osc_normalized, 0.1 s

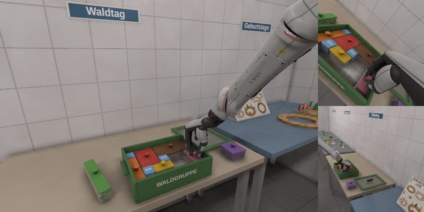R 639 -27 939, -1 1 -100, 96 29 -1, 10, tips 22 50 176, 34 80 178, 9 82 178, -14 60 80, -31 60 72. Base. Camera 108 294 1329, 92 -27 -27, -29 -96 -3

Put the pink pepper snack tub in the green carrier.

[0.000, 0.000, 0.000, 0.000, 0.000, 0.000, 0.82, -0.006, -0.011, 0.001, 0.000, 0.015, 0.001, 0.000, 0.017, 0.001, 0.000, 0.000, 0.000, 0.000, 0.000, 0.000, 0.000, 0.000, 0.000]
